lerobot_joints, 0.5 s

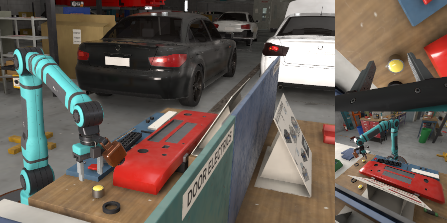R joints 23 0 107 0 73 -6, 594 -231 54, -1 0 -100, 30 95 0, 66. Camera 1330 -1112 619, -43 86 -28, 89 45 2
{"j1.pos": 23.3, "j2.pos": -0.3, "j3.pos": 107.2, "j4.pos": -0.2, "j5.pos": 73.4, "j6.pos": -5.7, "grip.pos": 60}

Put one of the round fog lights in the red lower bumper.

{"j1.pos": 22.7, "j2.pos": 3.4, "j3.pos": 106.9, "j4.pos": -0.1, "j5.pos": 69.1, "j6.pos": -4.6, "grip.pos": 60}
